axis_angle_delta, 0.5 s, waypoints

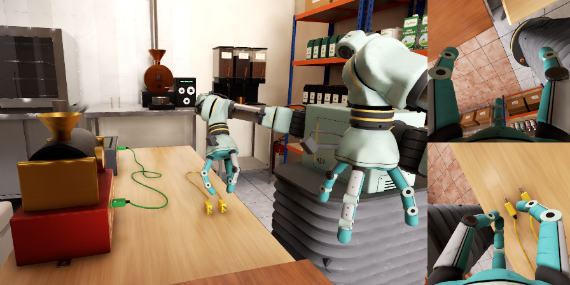R 413 -47 912, 3 54 -84, 37 -79 -49, 23, tips 0 -7 146, 38 22 146, -6 5 147. L 332 307 986, 0 0 -100, 0 -100 0, 142, tips 0 82 147, 71 -41 147, -71 -41 147. Base. Camera 724 638 1209, -35 -91 -22, -93 36 1

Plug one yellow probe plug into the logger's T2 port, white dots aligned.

right position: -0.7 0.1 -0.6; rotation: 0.00 0.12 0.99 3.0; gripper: 2.1; thumb: 0.0 0.1 0.0; index: 0.0 0.0 0.0; middle: 0.1 -0.1 -0.1
left position: 0.0 0.0 0.0; rotation: 0.62 -0.75 -0.23 0.1
base: 0.0 0.0 0.0
